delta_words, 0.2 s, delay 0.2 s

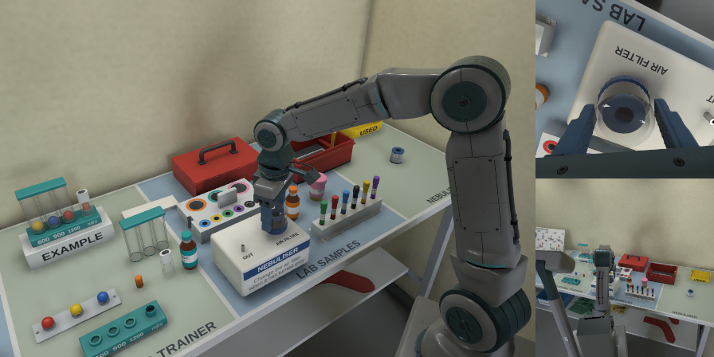R 20 612 720, 0 100 0, -42 0 -91, 61. Camera 736, 1 57 82, 100 -1 0

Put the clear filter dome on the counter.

R right 3 away 3 cw 52
